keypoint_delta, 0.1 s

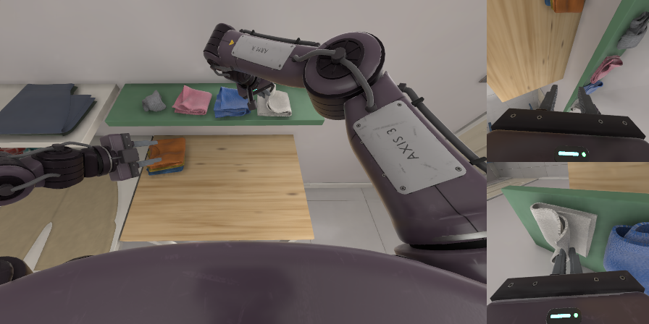R 84 432 568, 48 74 47, -85 53 2, 7. L -263 433 304, 44 64 63, -17 -63 76, 40. Base. Head 0 58. Camera 838, 0 85 53, 100 0 0

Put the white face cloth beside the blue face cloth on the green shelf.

R493504502506499497498504497 L500500500501500500500500500 B500500500
